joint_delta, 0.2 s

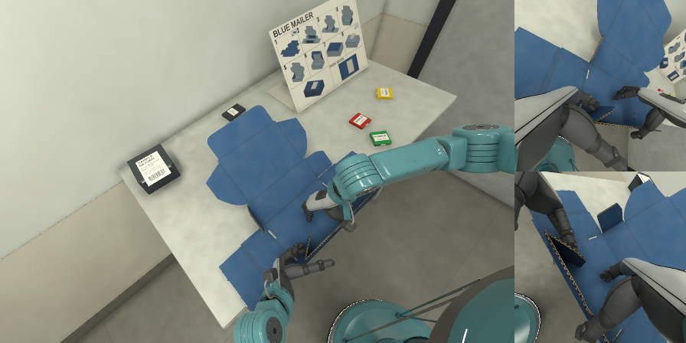R joints 57 14 -70 92 42 -90 50, 432 -16 39, -36 -12 -92, 88 28 -38, 96, tips 16 -8 122, 21 104 125, 4 106 125. L joints 19 44 -37 107 82 -48 75, 398 87 70, -22 -96 -18, -69 2 73, 96, tips 15 12 123, 21 -106 124, 5 -107 125. Torso joints 360. Base. Camera 319 256 675, 48 -32 -82, -66 -75 -10

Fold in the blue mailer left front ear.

R497495500479516498489500t500501500i500502500m500504500 L469533538497510536519500t500500500i500500500m500501500 B500500500
